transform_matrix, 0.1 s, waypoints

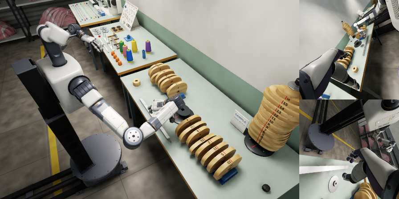R 407 -384 120, 24 40 -89, -70 70 13, 45, tips 15 17 124, 24 77 125, 6 77 126, -10 40 66, -22 39 60. L 355 251 334, 12 -32 -94, -33 88 -34, 96, tips 15 12 123, 21 -106 124, 4 -106 125, -13 -107 122, -28 -104 102. Base. Camera -110 -998 998, 44 58 -69, 76 -65 -6
right matrix: -0.674 -0.698 0.241 0.407 -0.587 0.705 0.398 -0.384 -0.448 0.127 -0.885 0.120; gripper: 0.045; thumb: 0.015 0.017 0.124; index: 0.024 0.077 0.125; middle: 0.006 0.077 0.126; ring: -0.010 0.040 0.066; little: -0.022 0.039 0.060
left matrix: -0.936 -0.331 0.120 0.355 -0.352 0.880 -0.320 0.251 0.001 -0.341 -0.940 0.334; gripper: 0.096; thumb: 0.015 0.012 0.123; index: 0.021 -0.106 0.124; middle: 0.004 -0.106 0.125; ring: -0.013 -0.107 0.122; little: -0.028 -0.104 0.102
base: 0.000 0.000 0.000

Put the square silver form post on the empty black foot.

right matrix: -0.474 -0.859 0.193 0.404 -0.739 0.507 0.444 -0.387 -0.480 0.068 -0.875 0.097; gripper: 0.046; thumb: 0.015 0.016 0.124; index: 0.024 0.078 0.125; middle: 0.006 0.078 0.125; little: -0.021 0.039 0.060
left matrix: -0.936 -0.331 0.120 0.356 -0.352 0.879 -0.320 0.250 0.001 -0.342 -0.940 0.334
